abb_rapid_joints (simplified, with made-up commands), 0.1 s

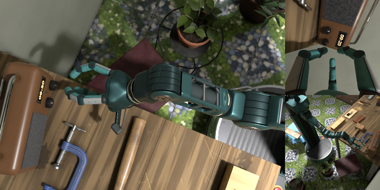R joints -11 43 82 11 -87 11, 764 160 105, 95 21 -22, 27 -22 94, 32, tips 0 -24 152, 21 12 152, -21 12 153. Torso joints 443. Camera 571 227 822, 4 -15 -99, -92 -38 2
MoveAbsJ [-11.1,42.9,82.2,11.3,-87.1,10.7], v10, fine, tool0;
g_MoveTo 32.0;
Set_thumb [0.0,-24.5,152.2];
Set_index [20.8,12.0,151.9];
Set_middle [-21.1,12.2,152.6];
Set_torso [442.7];

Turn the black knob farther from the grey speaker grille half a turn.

MoveAbsJ [-11.2,43.1,79.7,10.8,-85.1,9.0], v100, fine, tool0;
g_MoveTo 32.2;
Set_thumb [0.0,-24.1,152.1];
Set_index [20.8,12.6,152.1];
Set_middle [-21.3,12.3,153.0];
